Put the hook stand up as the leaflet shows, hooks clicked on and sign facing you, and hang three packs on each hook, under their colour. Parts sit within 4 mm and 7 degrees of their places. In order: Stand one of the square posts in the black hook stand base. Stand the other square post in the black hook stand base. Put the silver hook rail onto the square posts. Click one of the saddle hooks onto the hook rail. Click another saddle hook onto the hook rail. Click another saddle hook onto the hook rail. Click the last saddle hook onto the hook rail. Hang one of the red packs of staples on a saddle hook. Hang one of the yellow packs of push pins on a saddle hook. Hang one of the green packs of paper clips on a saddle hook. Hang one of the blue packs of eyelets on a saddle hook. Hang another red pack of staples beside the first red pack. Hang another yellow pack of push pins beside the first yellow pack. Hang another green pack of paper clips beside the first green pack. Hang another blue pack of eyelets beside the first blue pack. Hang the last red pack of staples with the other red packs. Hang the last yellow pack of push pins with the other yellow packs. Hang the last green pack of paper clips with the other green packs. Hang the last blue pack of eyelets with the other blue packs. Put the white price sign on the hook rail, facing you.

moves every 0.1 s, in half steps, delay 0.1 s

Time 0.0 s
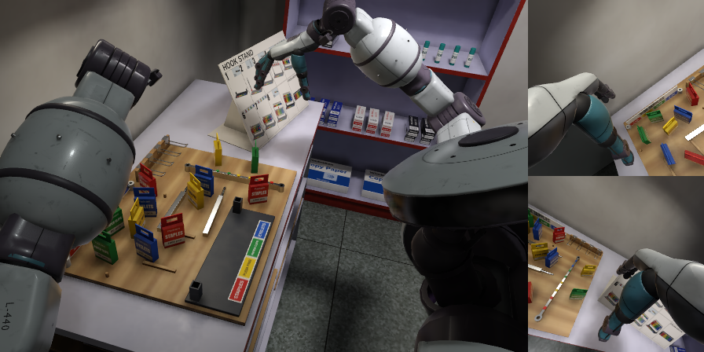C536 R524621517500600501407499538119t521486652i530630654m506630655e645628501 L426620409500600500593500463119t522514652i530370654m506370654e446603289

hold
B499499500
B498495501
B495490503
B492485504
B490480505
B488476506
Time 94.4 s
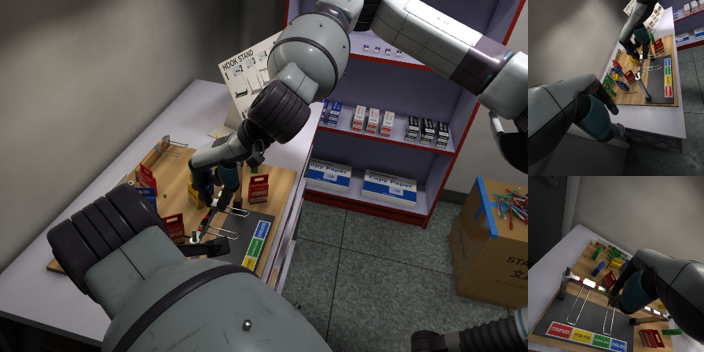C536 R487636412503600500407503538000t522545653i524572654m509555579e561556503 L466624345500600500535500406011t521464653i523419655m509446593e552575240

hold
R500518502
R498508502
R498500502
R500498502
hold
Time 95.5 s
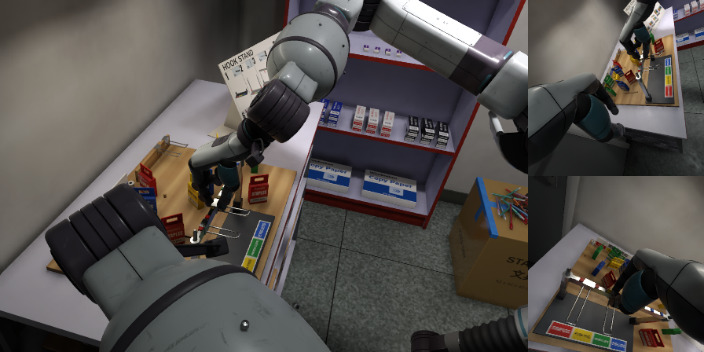C536 R487636412504600499407503538000t522545653i524572654m509555579e562556503 L466624345500600500535500406011t521464653i523419655m509446593e552575240

Ri500501500
Rt500499500
Rt500499500i500501500
R500496500t500498500
R497476505t500494500i499505500m500500501
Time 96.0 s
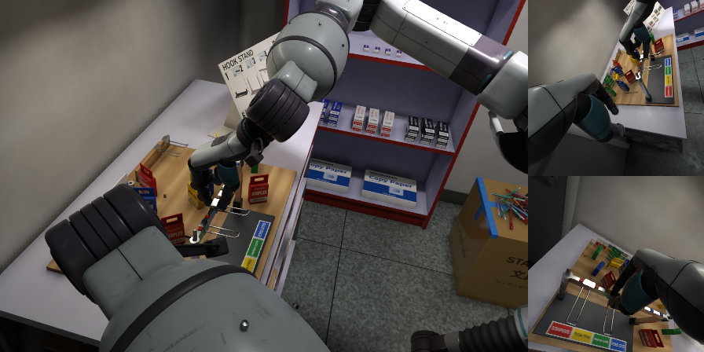C536 R487636412504600500407503538001t521543653i524574655m509555579e562556503 L466624345500600500535500406011t521464653i523419655m509446593e552575240

R493456516t500490500i498510500m500499506e516476511
R478454545t500492500i499508500m500499505e527478526
R461466574t500496500i500503500m500499509e533492539
R449480599m500500505e537506548
R442482608i500499500m500501505e537508546
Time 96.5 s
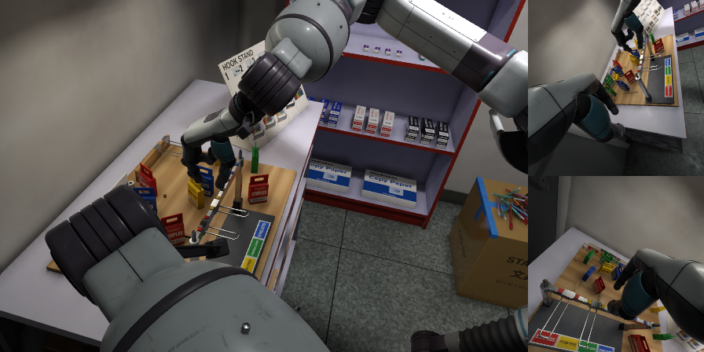C536 R482627422504600500407504538014t521534653i523583655m509554587e566552507 L466624345500600500535500406011t521464653i523419655m509446593e552575240

R443486610498500502500m500500503e536510544
R443488610m500500503e534512541
R445492610500502502500m500500503e529516535
R443494612e521516527
R443502612e519522525
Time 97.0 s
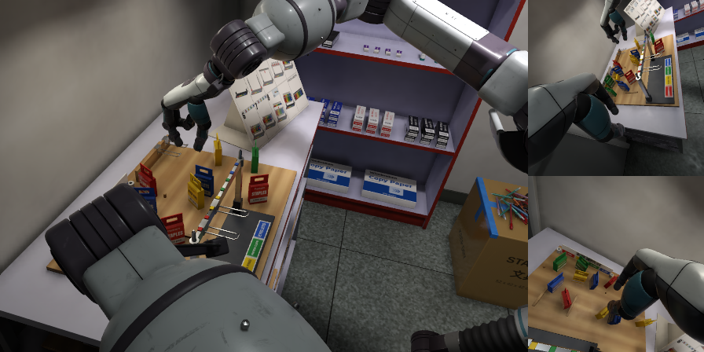C536 R468624447503600499407504538014t521534653i523582655m509554591e574555518 L466624345500600500535500406011t521464653i523419655m509446593e552574240

R441502612501500504500e518518523
R442508608e511518516
R444512606
R449530599
R452548592
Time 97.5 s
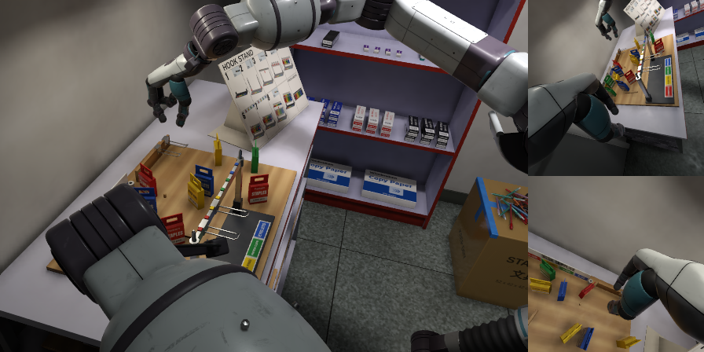C536 R454625475503600499408503538014t521534653i523582655m509554592e577560522 L466624345500600500535500406011t521464653i523419655m509446593e552575240

R456568585e491544504
R460582580501502504500e488546500
R461590576e485548497
R460592572e484550493
R462594570
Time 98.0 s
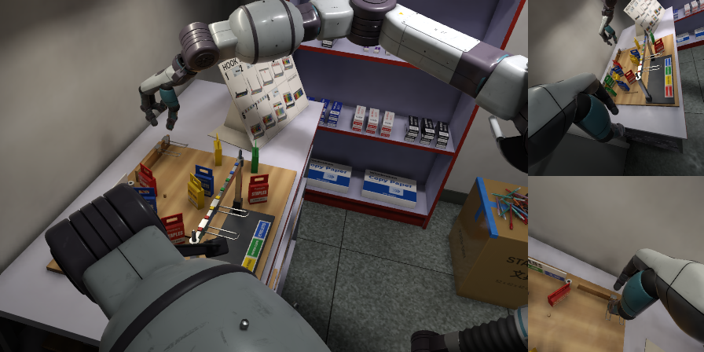C536 R443641497502600499408503539014t521534653i523582655m509554593e575571523 L466624345500600500535500406011t521464653i523419655m509446593e552574240

R463592568
R473588552
R483578531
R492548512503500504500e493522493
hold
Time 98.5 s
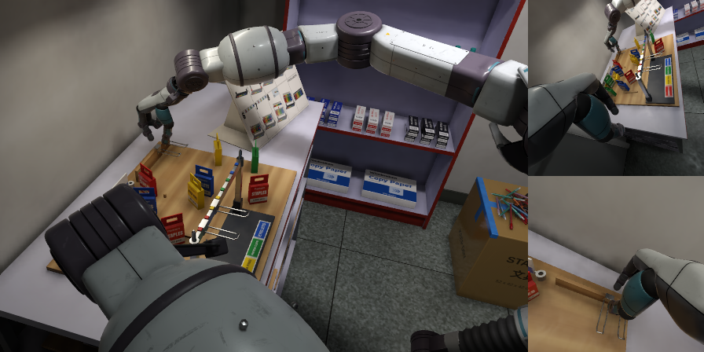C536 R435665512502600499408502539014t521534653i523582655m509554593e570585519 L466624345500600500535500406011t521464653i523419655m509446593e552575240

hold
hold
hold
hold
hold
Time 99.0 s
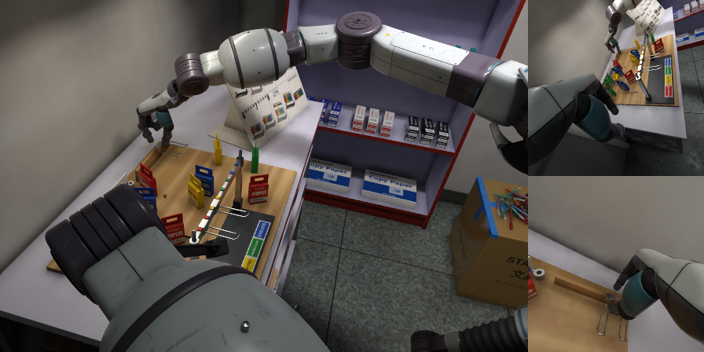C536 R435666512501600500408501539014t521534653i523582655m509554593e570585519 L466624345500600500535500406011t521464653i523419655m509446593e552575240

R500502500
R500502500
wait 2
R500516498498500500500t500502500i500498500
R497530496t500505500i500495500
R499528496
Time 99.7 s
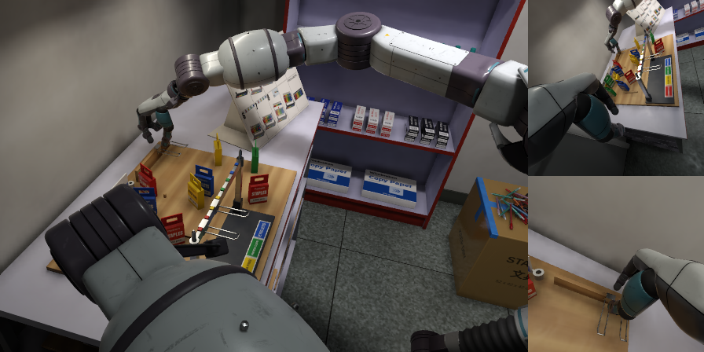C536 R434667512501600499408501539013t521534653i523582655m509554593e570586519 L466624345500600500535500406011t521464653i523419655m509446593e552575240

R498510498t500504500i501495500
Rt500504500i500495500
Rt500504500i500495500
Rt500504500i501495500
Rt500504500i501494500
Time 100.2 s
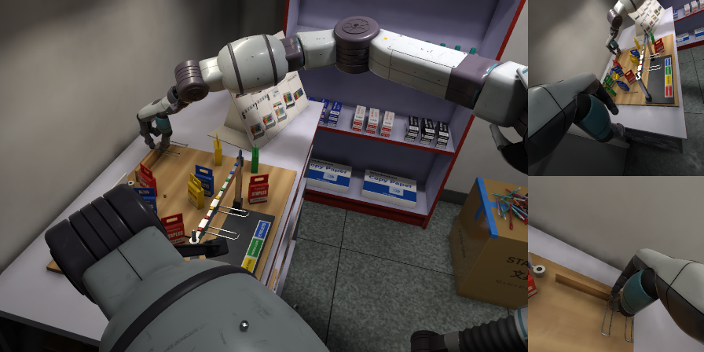C536 R434670511501600499408501539004t521540653i524575655m509554593e569588518 L466624345500600500535500406011t521464653i523419655m509446593e552575240

Rt500499500i500498500
Rt501507498i501492497m500500499
Rt502515495i503485494m500499496
Rt502521492i504479491
Rt502520493m500500496
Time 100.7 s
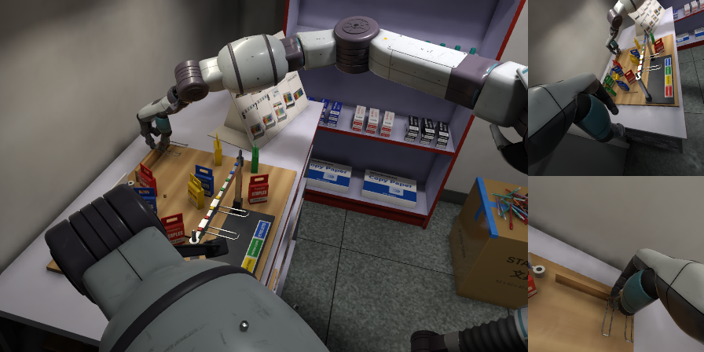C536 R434670511501600499408501539000t521543653i524572655m509555592e569588518 L466624345500600500535500406011t521464653i523419655m509446593e552575240

Rm500500496
Rm500500496
R502498498m500500496
hold
Rm500500496
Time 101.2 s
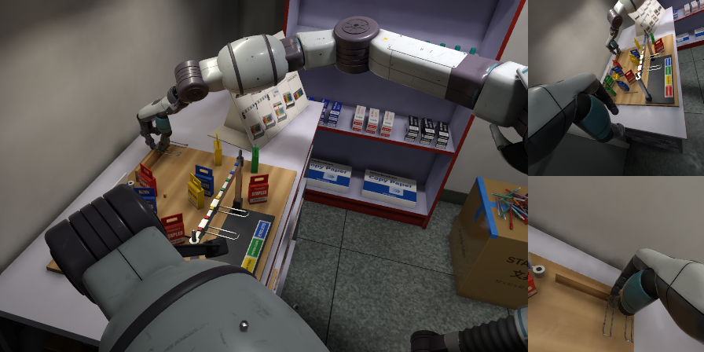C536 R434670511501600499408501539000t521544653i525571655m509554585e569588518 L466624345500600500535500406011t521464653i523419655m509446593e552575240

hold
Rm500500497
Rm500501498
hold
R500490498
R500478498
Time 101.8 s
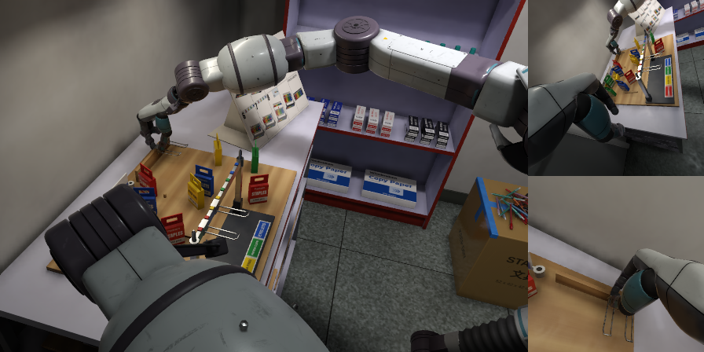C536 R434670511501600499408501539000t521544652i525571655m509555580e569588518 L466624345500600500535500406011t521464653i523419655m509446593e552575240

R500464498
R502456500
R506448491498500498500e509468506
R516440477497498496500e510458508
R530444450494498491500
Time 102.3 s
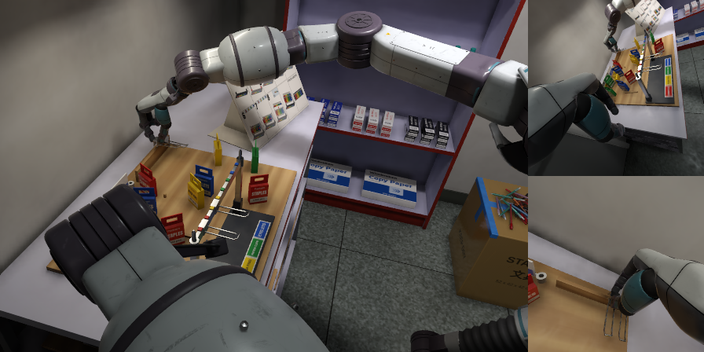C536 R435662511501600499408501539000t521544653i525571655m509555579e570584519 L466624345500600500535500406011t521464653i523419655m509446593e552575240

R545452423492498487500
R554458407491496483500
R558458402491496481500e511464504
R558458402489496482500t504519493m500501499e506468501
R560460402489496482500e502470498
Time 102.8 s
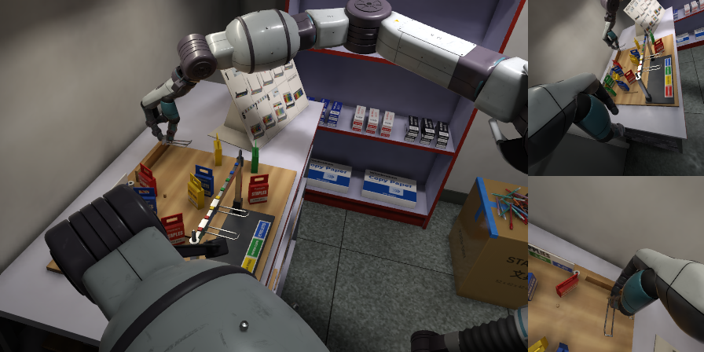C536 R446649492510599493408512536000t521544652i525571655m509555579e574575522 L466624345500600500535500406011t521464653i523419655m509446593e552575240

R560460402489496482500e504472497
R560462402489496482500e499474494
R557460400489496482500e494474491
R557462400489496482500e494478487
R557460400489496482500e489480486
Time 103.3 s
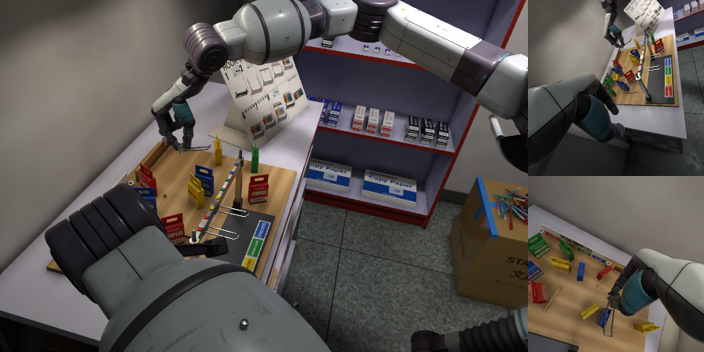C536 R462640468524596485409528532000t521544652i525571655m509556579e575568522 L466624345500600500535500406011t521464653i523419655m509446593e552575240

R558456402489498482500e491478485
R559460400489496482500e487482482
R559462400489496482500e486480480
R556464403489496482500
R555466409489496484500
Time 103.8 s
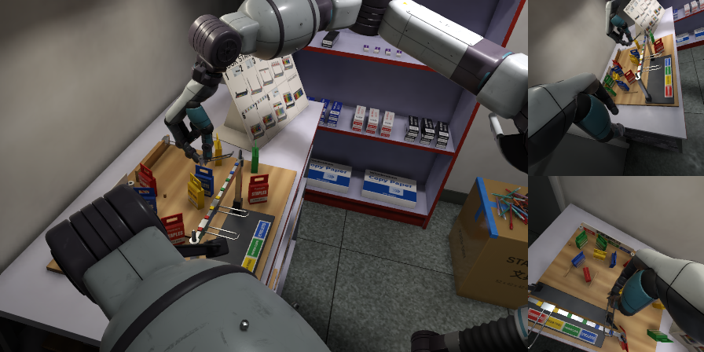C536 R477629443537590478413542526000t521544652i525571655m509556579e572562518 L466624345500600500535500406011t521464653i523419655m509446593e552575240

R540488430492498487500
R525514457494498491500
R511524482
hold
hold
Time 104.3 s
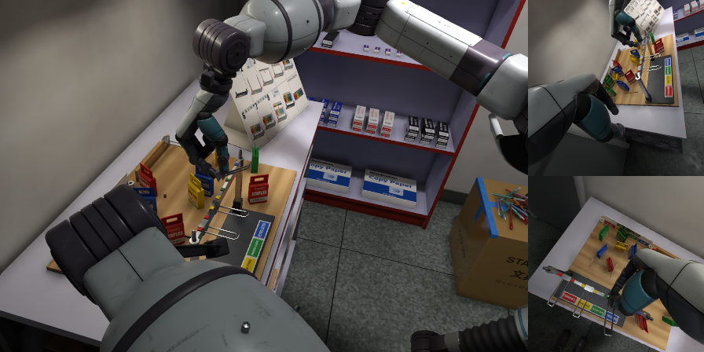C536 R487628428546585474417551522000t521544652i525571655m509556579e569562515 L466624345500600500535500406011t521464653i523419655m509446593e552575240

hold
hold
R500502500502502498500
R500506500505504495500t505519494i503480493
R500508500511506494500
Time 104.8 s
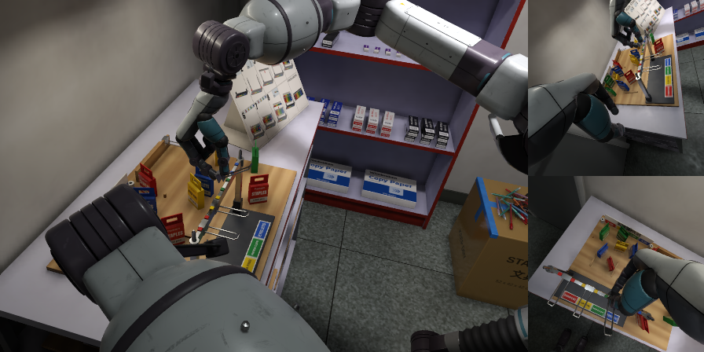C536 R487628428546585473417552522000t521544652i525571655m509556579e569563515 L466624345500600500535500406011t521464653i523419655m509446593e552575240

R502508500513506494500e486482478
R502508500511504494500e489484482
R502510502
R500512500
R500516500
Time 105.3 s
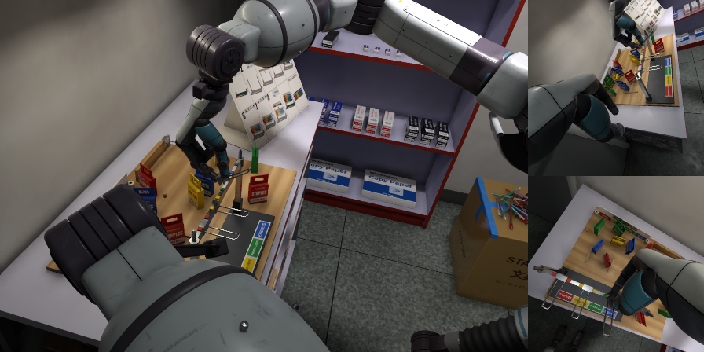C536 R487630428549584478421554529000t522544653i526571655m509556579e566560511 L466624345500600500535500406011t521464653i523419655m509446593e552574240

R500512500
R504508499
R508502497
R511500496
R512500498502502502500
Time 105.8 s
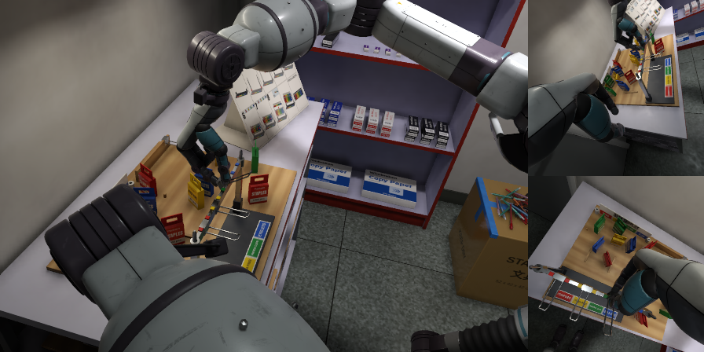C536 R488632428549584478421554529000t522544653i526571655m509556579e566561511 L466624345500600500535500406011t521464653i523419655m509446593e552574240

R514500498505504515500
R520498496508506533500
R526496495510508545500e541472533
R526500495511508549500e538472528
R523506494513508548500e530476521
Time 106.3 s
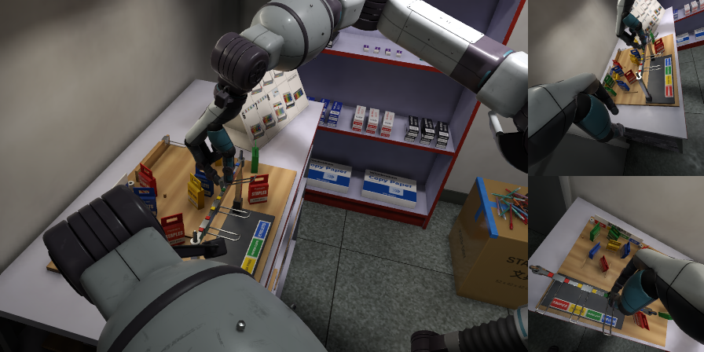C536 R489632428531593481414536535000t522544653i526571655m509556579e572558516 L466624345500600500535500406011t521464653i523419655m509446593e552574240

R519510494510508545500
R513512494507506529500
R503512495502504514500
R497512496500504502500
R496514499500506500500
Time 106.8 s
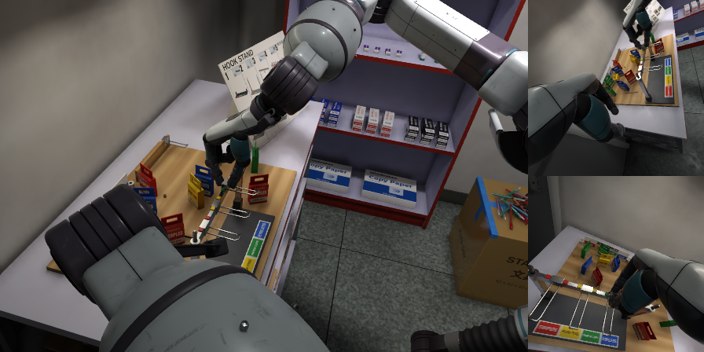C536 R491634427500599487409506542000t522544653i526571655m509556579e576555519 L466624345500600500535500406011t521464653i523419655m509446593e552575240

R498510502t504517494i502482493
R501508508t503511497i500489496
R501504506509500496500t503508498i500491497
R500506498527500491500e462468448
R499506492533500490500t504512497i501490497
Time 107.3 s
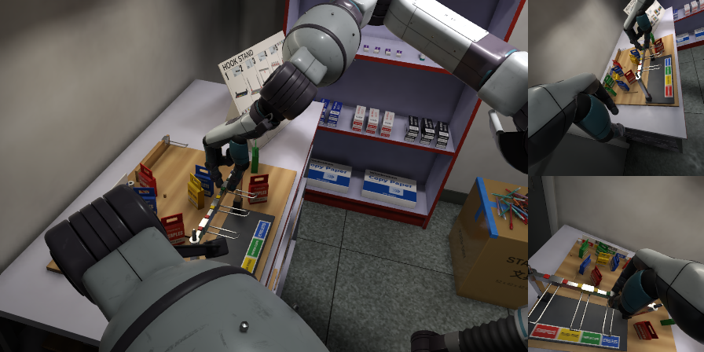C536 R491636428500599489411505544000t522543653i524571655m509556579e575556518 L466624345500600500535500406011t521464653i523419655m509446593e552575240

R497504492t504514496i502488496
R500504498508502497500t504516495i502486495
Rt505518494i503484494
Rt505520493i503482493
R500504500t505521493i503481493
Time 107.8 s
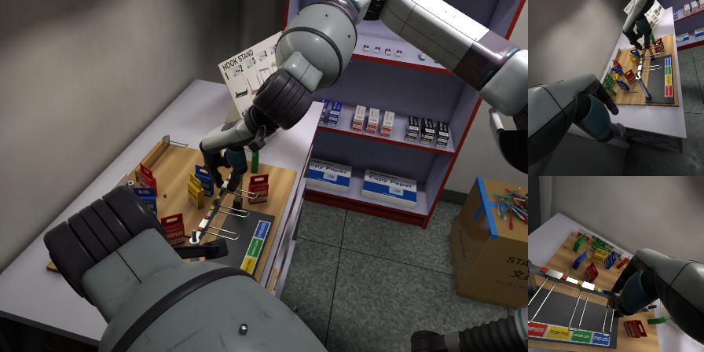C536 R491636428505600503411503546000t522543653i524570655m509556579e569551510 L466624345500600500535500406011t521464653i523419655m509446593e552575240

hold
R500508498
R500510500
R500516502
R500520500
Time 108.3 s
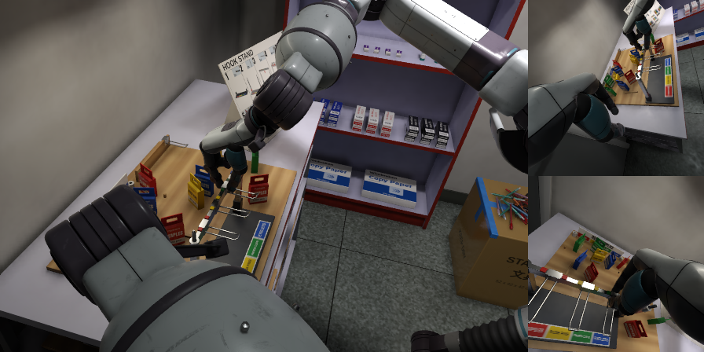C536 R491636427505600504411502545000t522544653i524570655m509556579e569551510 L466624345500600500535500406011t521464653i523419655m509446593e552575240

R500522500
R500524500
Rt502520493i504480492
R500518502
R500508502
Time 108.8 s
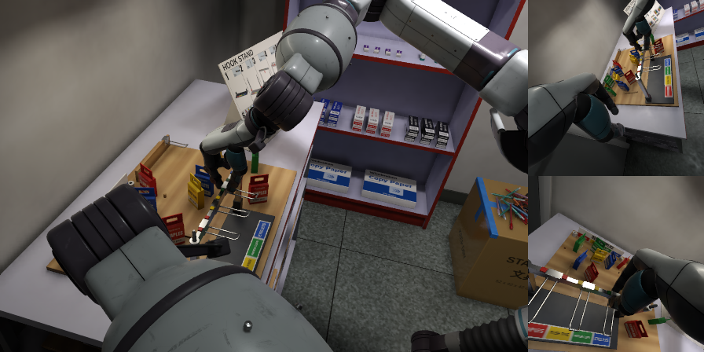C536 R491636427504600503411502546000t522544653i525570655m509556579e568552510 L467624345500600500535500406011t521464653i523419655m509446593e552575240

R500500500
R500500500
R502500500
R502500500
hold
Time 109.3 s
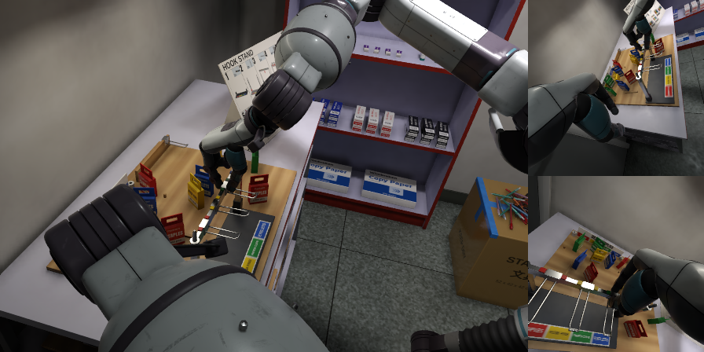C536 R491636428505600503411503546000t522544653i526570655m509556579e569551510 L466624345500600500535500406011t521464653i523419655m509446593e552575240

R500500500500498500500
hold
Rt501513496i501487495
Rt500503499i500497499
R500498500t500499500i500501500
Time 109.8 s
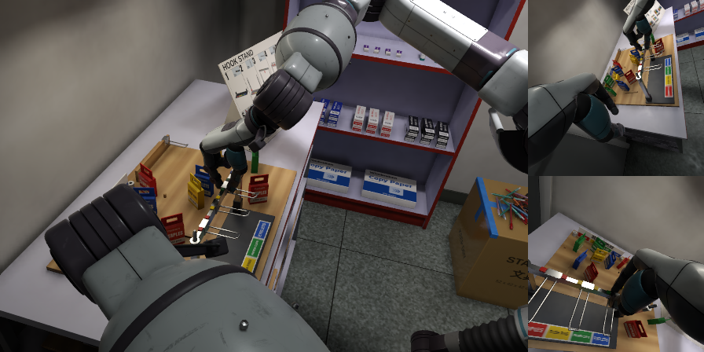C536 R491636428505600503411503545000t523544653i526570655m509556579e569551510 L466624345500600500535500406011t521464653i523419655m509446593e552575240

hold
Rt500499500
Rt500499500i500500499
R500492500t500496500i500503500
R497472505t500492500i499509500m500499505e508480499
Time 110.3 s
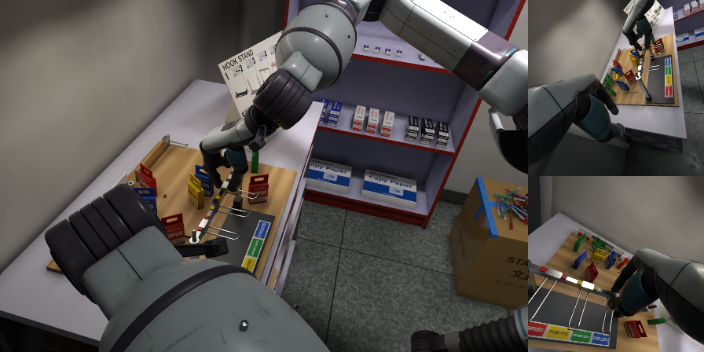C536 R491636428505600503411503545003t522541653i526573655m509556579e569551510 L466624345500600500535500406011t521464653i523419655m509446593e552575240

R489456518t500492500i498510500m500498509
R474458547t499496500i497506500m500498509
R459470578i498502500m500500507
R447480601498498502500m500500503e540506544
R442484606m500500503e540506542
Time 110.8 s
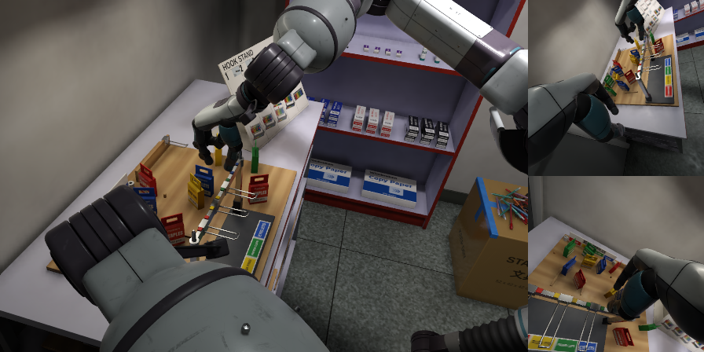C536 R485627438505600504411503545014t521534653i523582655m509554589e574549514 L466624345500600500535500406011t521464653i523419655m509446593e552575240

R442486608498498502500m500500503e535510536
R442488606498498502500
R442492608
R442496608498498502500e521520525
R441500610m500500501e516518520
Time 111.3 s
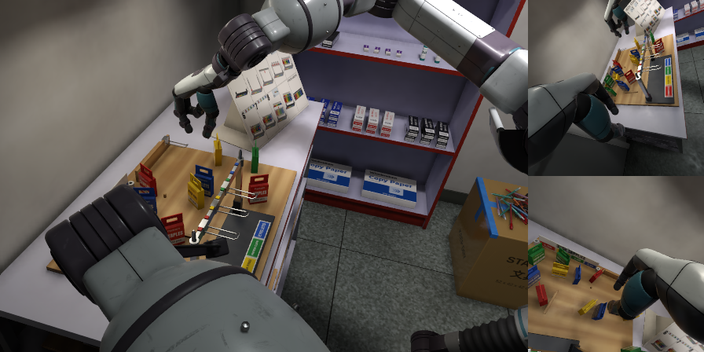C536 R470624465504600502410503543014t521534653i523582655m509554592e582552523 L466624345500600500535500406011t521464653i523419655m509446593e552575240

R440502608499498504500e511520516
R442508606e506524513
R445518601e499528508
R448536595500498502500e495532505
R453552588
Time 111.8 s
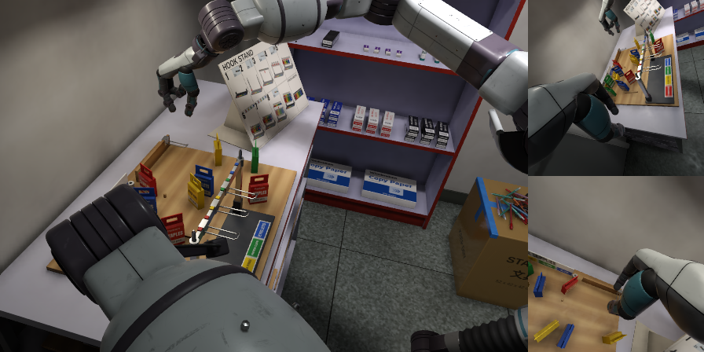C536 R456626492503600501409503542014t521534653i523582655m509554593e584558527 L466624345500600500535500406011t521464653i523419655m509446593e552575240

R457572579498498502500
R459584575499498504500
R458590573e481556495
R460592570501498504500e478552490
R461592568e475556486
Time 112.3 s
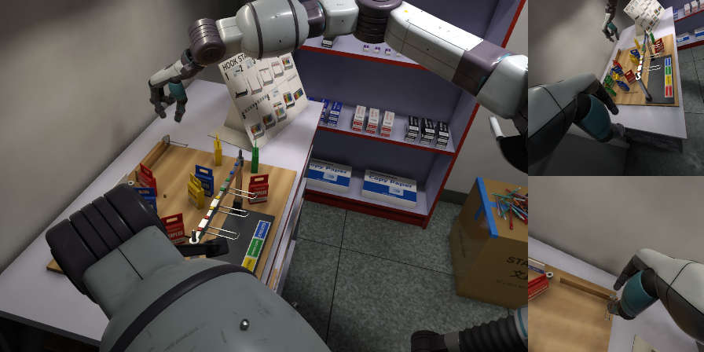C536 R445645512502600500408502540014t521534653i523582655m509554593e580570527 L466624345500600500535500406011t521464653i523419655m509446593e552574240

R467592563501498504500e475560486
R476586545e477552486
R484568525
R494540509500500502500
R498516500
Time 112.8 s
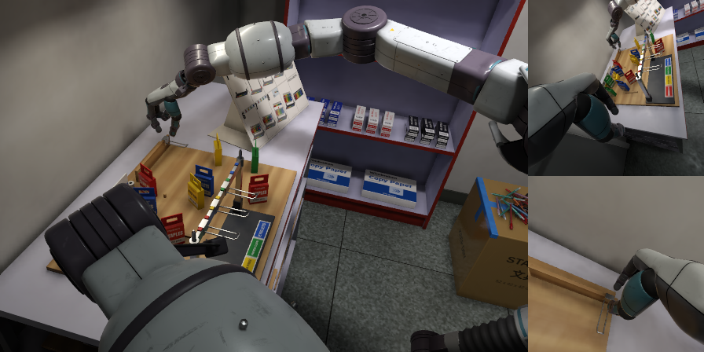C536 R438665524501600500408501539014t521534653i523582655m509554593e574583523 L466624345500600500535500406011t521464653i523419655m509446593e552575240

hold
hold
R500500498
hold
R500504500t500502500i500497500
R498518498t500505500i500494500
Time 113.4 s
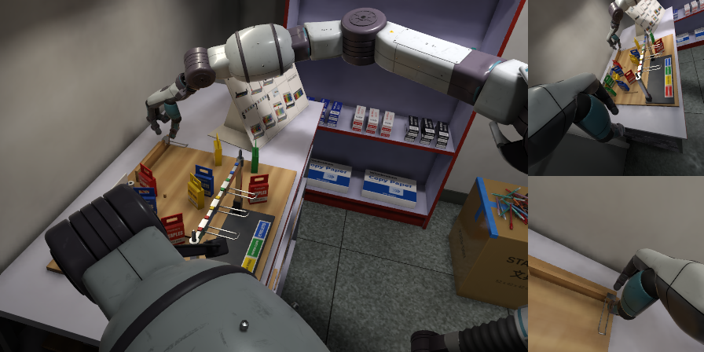C536 R438666524501600500408501539014t521534653i523582655m509554593e574584523 L466624345500600500535500406011t521464653i523419655m509446593e552575240

R497528496
R497524496t500505500i501494500
Rt500504500i501494500
Rt500504500i501494500
Rt500505500i501494500
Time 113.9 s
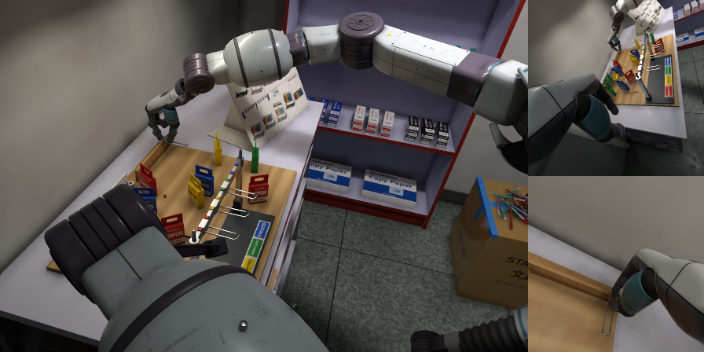C536 R438670524501600500408501539003t522540653i524574655m509554593e573586522 L466624345500600500535500406011t521464653i523419655m509446593e552575240

Rt500505500i500499500
Rt500501500i500497499
Rt501508497i502488496m500500498
Rt501515494i503480493m500499496
R500500500498500500500t502520493i504476491
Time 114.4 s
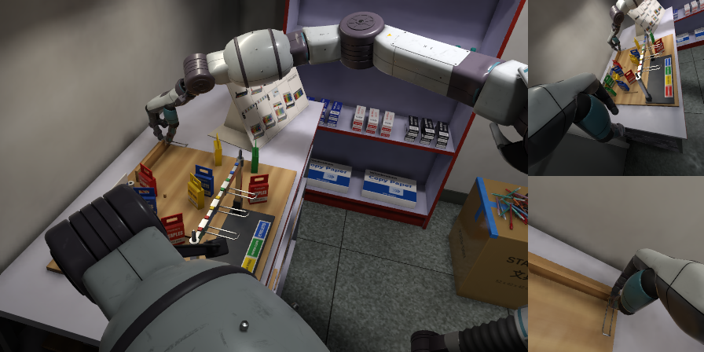C536 R438670524501600500408501539000t522544653i524572656m509554592e573586522 L466624345500600500535500406011t521464653i523419655m509446593e552575240

Rm500500496
Rm500500496
Rm500500496
R502492500m500500496
R502482500
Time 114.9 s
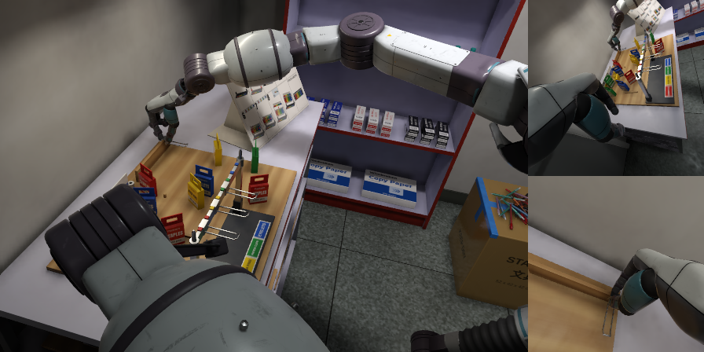C536 R438670524500600499408501539000t521544653i524571655m509553585e573587522 L466624345500600500535500406011t521464653i523419655m509446593e552575240

R500468500m500500496
R502456500
R505442493500498498500m500501497e507468505
R511426482497498496500e509454506
R520410464494498491500
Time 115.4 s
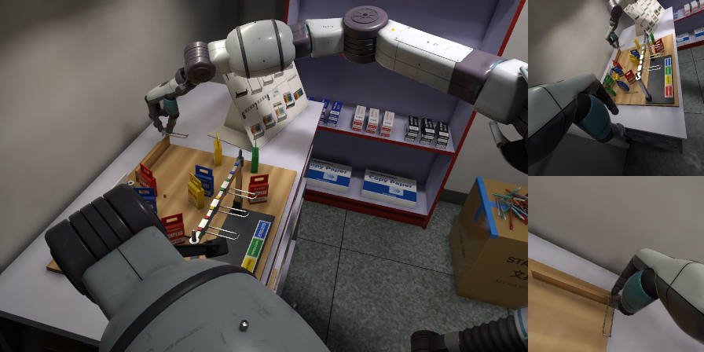C536 R438660523501600499408501538000t521544653i524571655m509554581e574583523 L466624345500600500535500406011t521464653i523419655m509446593e552575240

R533404447492498487500t503520493m500501498
R541400436491498483500
R544400431489498484500e513444504
R545406425489496484500e510444498
R547416422489496482500e509450496
